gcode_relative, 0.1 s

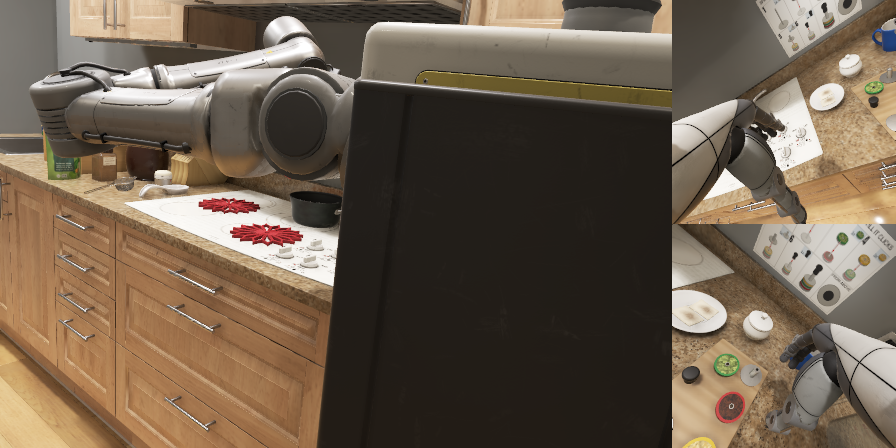R 632 87 167, -1 0 -100, 99 -15 -1, 72, tips 11 7 134, 26 96 135, 6 95 135, -10 44 71. L 489 467 276, 0 0 -100, -100 0 0, 104, tips 9 10 133, 25 -112 135, 6 -113 135, -11 -113 131. Base. Camera -410 -20 424, 87 42 -25, 46 -88 10

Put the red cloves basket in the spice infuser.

T1 G91 G1 X-2.3 Y7.4 Z-20.6 A-0.2 B-0.1 C-0.8 S63.7
T1 M100 (thumb) -0.5 6.3 -0.5
T1 M100 (index) 0.0 -2.2 -0.1
T1 M100 (middle) 0.0 -2.6 -0.5
T1 M100 (ring) 0.0 -0.1 -1.8
T2 G91 G1 X-0.1 Y-0.4 Z0.2
